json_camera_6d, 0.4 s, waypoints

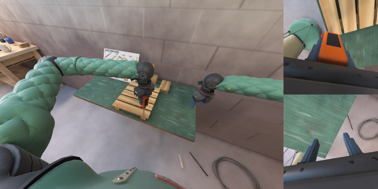R 380 76 653, 0 70 72, 98 -15 15, 61. L 15 38 583, 0 70 72, 79 -44 42, 42. Base. Head 11 45. Camera 649, 0 -70 -71
{"right": {"position": [0.380, 0.076, 0.653], "rotation": [-0.215, -0.700, 0.681, 0.977, -0.154, 0.151], "gripper": 0.061}, "left": {"position": [0.015, 0.038, 0.583], "rotation": [-0.610, -0.566, 0.555, 0.792, -0.439, 0.424], "gripper": 0.042}, "base": [0.000, 0.000, 0.000], "head": [0.184, 0.790]}

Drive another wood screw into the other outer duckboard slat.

{"right": {"position": [0.380, 0.076, 0.653], "rotation": [-0.215, -0.700, 0.681, 0.977, -0.154, 0.151], "gripper": 0.061}, "left": {"position": [0.015, 0.046, 0.591], "rotation": [-0.598, -0.570, 0.564, 0.801, -0.433, 0.413], "gripper": 0.032}, "base": [0.000, 0.000, 0.000], "head": [0.183, 0.790]}
